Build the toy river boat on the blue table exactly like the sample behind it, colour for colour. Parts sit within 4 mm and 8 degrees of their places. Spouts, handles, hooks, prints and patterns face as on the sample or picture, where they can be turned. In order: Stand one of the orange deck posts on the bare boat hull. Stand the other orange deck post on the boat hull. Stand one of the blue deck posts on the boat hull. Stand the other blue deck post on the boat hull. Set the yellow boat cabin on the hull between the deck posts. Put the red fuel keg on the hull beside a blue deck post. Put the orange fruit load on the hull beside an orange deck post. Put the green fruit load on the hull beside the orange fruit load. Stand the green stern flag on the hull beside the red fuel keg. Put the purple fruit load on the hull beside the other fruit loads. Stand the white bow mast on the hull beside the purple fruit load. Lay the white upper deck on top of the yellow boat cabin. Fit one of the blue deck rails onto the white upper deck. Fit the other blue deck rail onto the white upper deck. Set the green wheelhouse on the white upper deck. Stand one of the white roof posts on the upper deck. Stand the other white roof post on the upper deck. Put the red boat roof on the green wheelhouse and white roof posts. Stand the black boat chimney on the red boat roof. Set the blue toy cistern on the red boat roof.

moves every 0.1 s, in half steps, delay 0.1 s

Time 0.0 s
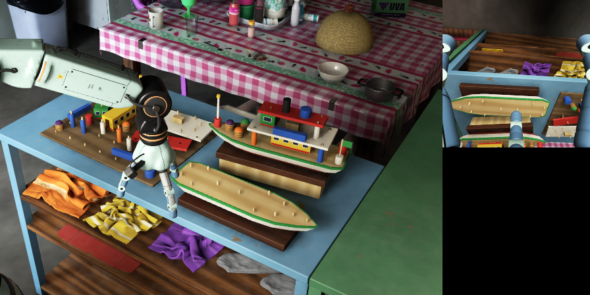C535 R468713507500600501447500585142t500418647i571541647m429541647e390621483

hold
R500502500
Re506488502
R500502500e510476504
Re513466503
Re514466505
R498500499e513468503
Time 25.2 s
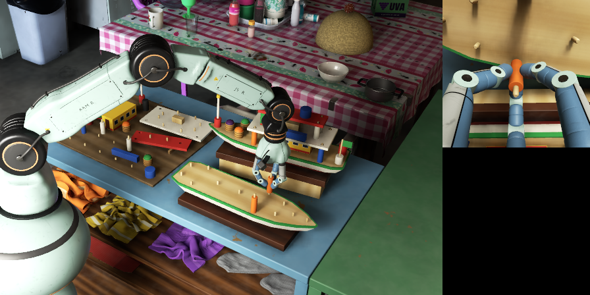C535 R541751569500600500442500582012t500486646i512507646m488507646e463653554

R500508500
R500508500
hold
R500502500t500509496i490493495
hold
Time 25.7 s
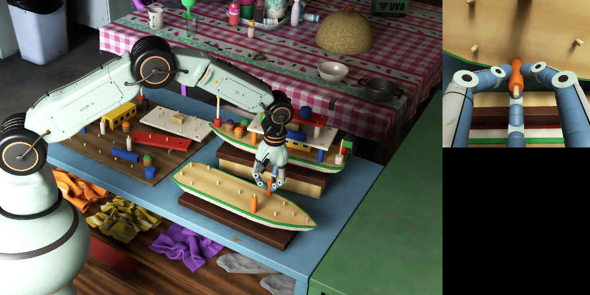C535 R541753569500600500442500582012t500486646i512507646m488507646e464654554

hold
Rt500504498i495497497m505496497
Rt500499500i500500499m500499500
Rt500498500i502501500m498501500
Rt500496500i503502500m497502500
Ri503502500m497502500
hold
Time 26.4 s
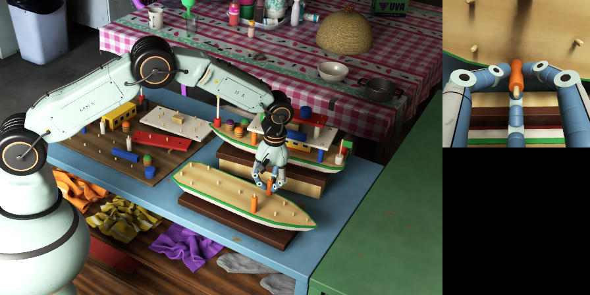C535 R541754569500600500442500582017t500483646i514508647m485508647e464654554

Rt500498500i502501500
hold
R500488500
R500468500
R493444505
R478430513
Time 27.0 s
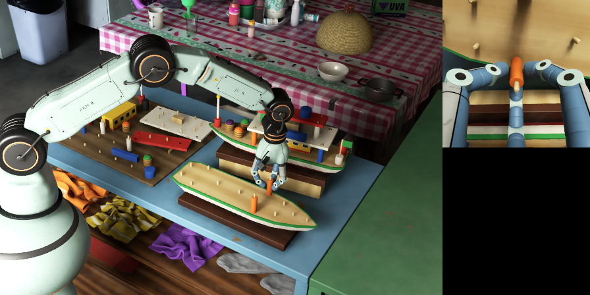C535 R541750569500600501442500582022t500481646i517509647m484509647e463653554

R456436528t500497500i503502500m497502500
R431462546502502501500
R416484556
R410494560499502502500
R407498560499504502500
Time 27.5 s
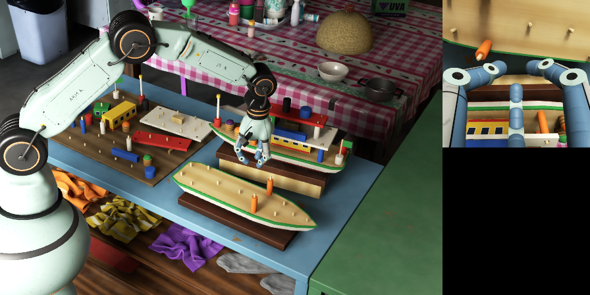C535 R527738578500600501443499582028t500478646i519511647m481511647e451638558

R407500560
R410500560
R412500558502502501500
R407502560
R407502560500502503500
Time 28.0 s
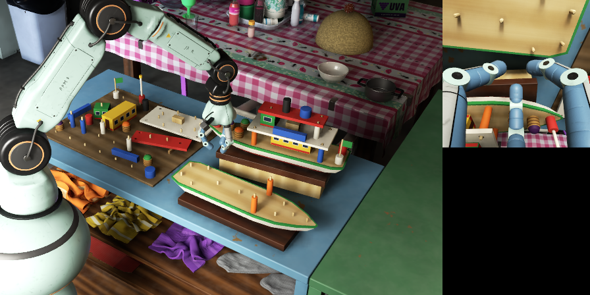C535 R501737594500600501445500584029t500478646i520511647m481511647e435627564

R409502561499504502500
R410504560
R407506560502502501500
R412506558502502501500
R412508558502502501500
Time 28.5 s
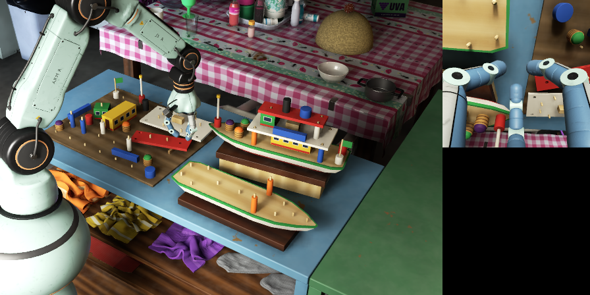C535 R476739611500600500447500585029t500478646i520511647m481511647e422622569

R412510558502502501500
R410510560
R410510560502502501500
R412510558502504501500
R407512560
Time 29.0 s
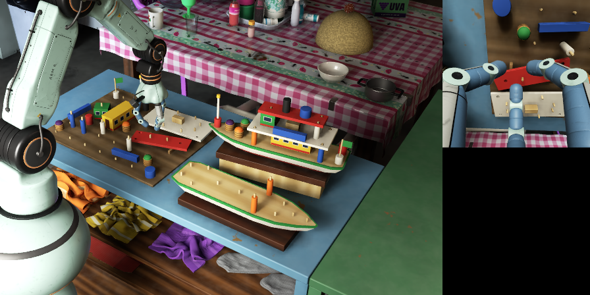C535 R451741627500600501449500586029t500478646i520511647m481511647e413621574

R410514560500502503500
R410514560
R412514558500502500500
R412514558500504500500
R409516558502504501500
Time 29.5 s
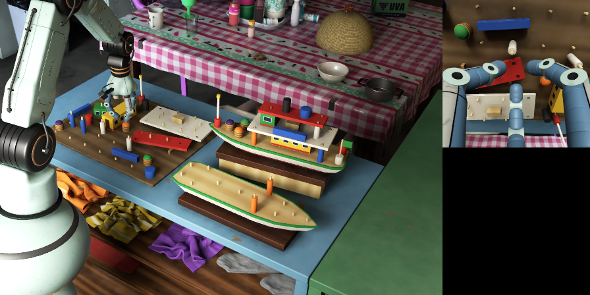C535 R426745643500600500451500587029t500478646i520511647m481511647e405623583

R410514560
R410516560502502501500
R410518560
R413518557502502501500
R413518557502502501500
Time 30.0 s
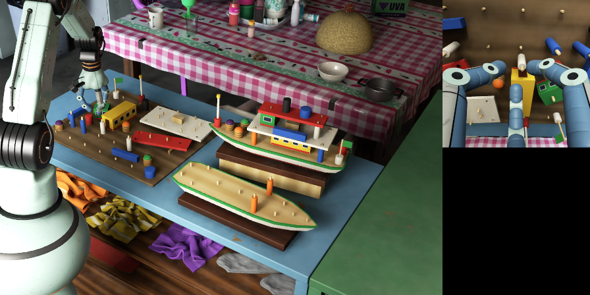C535 R400749659500600500453500588029t500478646i520511647m481511647e395629595

R418518553502502501500
R428518549502502501500
R443516538
R458514527
R474510517
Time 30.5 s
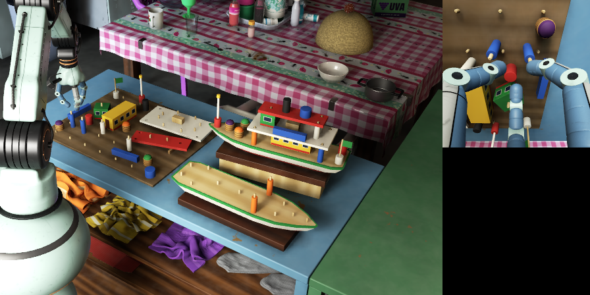C535 R379754673500600500455500589029t500478646i520511647m481511647e385638605

R491504508
R499502502500502500500
hold
hold
R501518496
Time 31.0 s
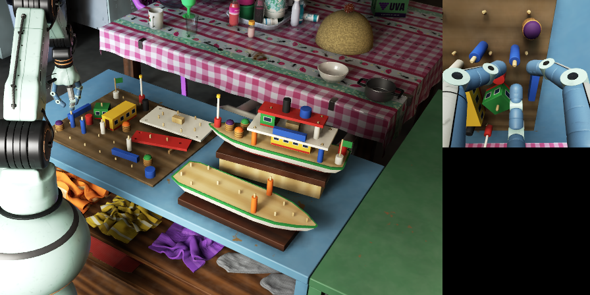C535 R376755675500600500456500590029t500478646i520511647m481511647e384640607

R501536493
R501544496
R500542500
R500536500
R500526500
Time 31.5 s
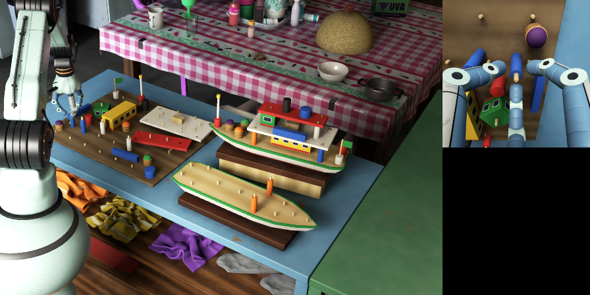C535 R376764674500600500456500590029t500478646i520511647m481511647e383644610

R500518497
R498514499
R500508500
hold
Rt500505500i496498500m505497500
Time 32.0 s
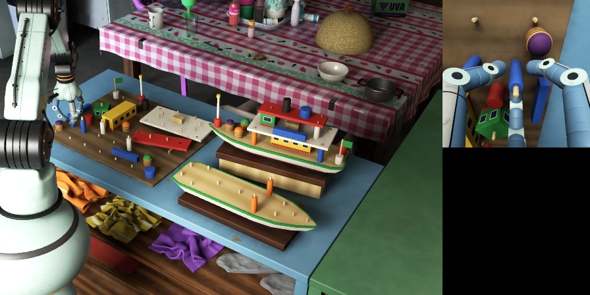C535 R376769674500600500456500590029t500478646i520511647m481511647e383647612

hold
Ri496498500m505497500
Rt500505500i496497500m505497500
Ri496497500m505497500
Rt500504500i496497500m505497500
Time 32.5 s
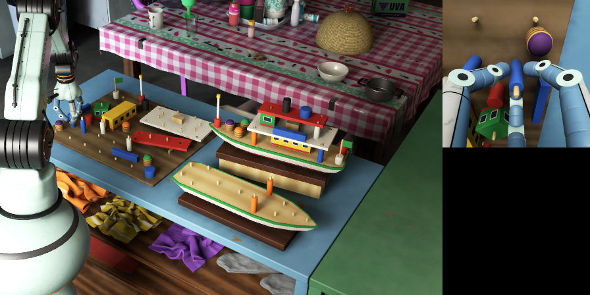C535 R376769674500600500456500590018t500483646i516509647m486508647e383646612

Rt500501500i499500500m502499499
Rt500503498i495498497m505497497
Rt500507496i491495494m509495494
Rt500509495i488493493m512493493
Rt500508496i489494494
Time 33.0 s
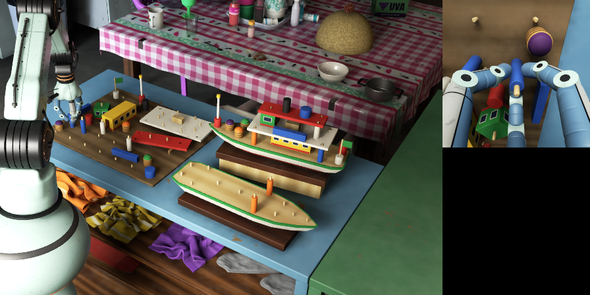C535 R376769674500600500456500590012t500486646i513507646m488506647e383646612

Rm511494494
hold
Ri490494495
hold
R500496500
R501478498
R508458494
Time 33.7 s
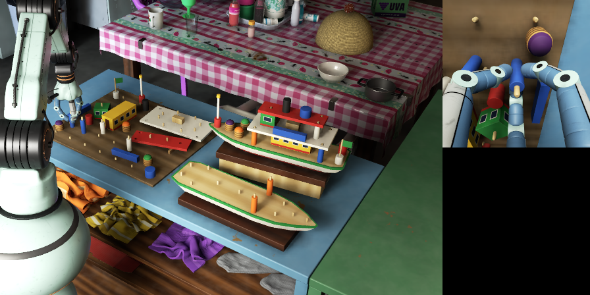C535 R376769674500600500456500590012t500486646i513507646m489506646e383646612

R520436483
R532422472
R543420460
R555430450
R568452440
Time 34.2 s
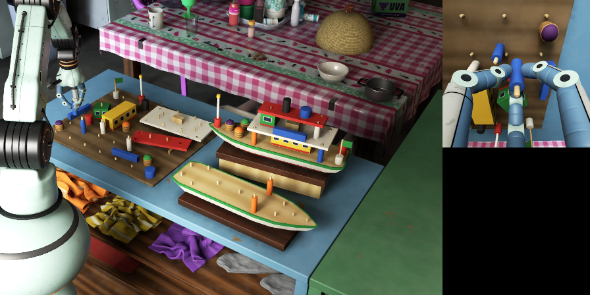C535 R383751668500600501456499590012t500486646i513507646m489506646e387634601

R578474433
R581486430
R579490428
R582490428
R582492428
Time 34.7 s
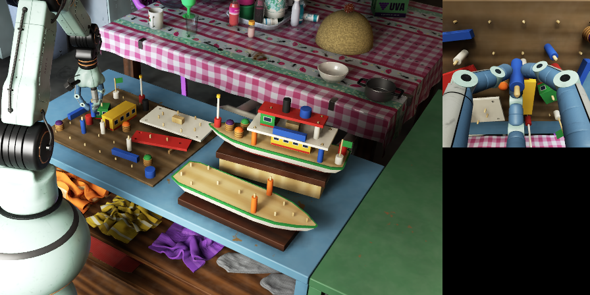C535 R403744650499600501456499590012t500486646i513507646m489506646e396623586

R582494428498498499500
R582494425
R579496428
R582496428
R582498428
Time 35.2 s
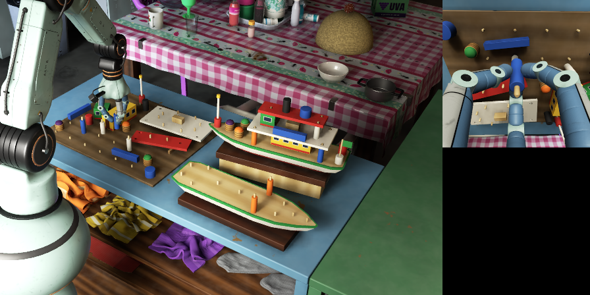C535 R426742630500600501455499589012t500486646i513507646m489506646e403617574

R582500428
R581500430
R582500428498498499500
R581502430
R582504428
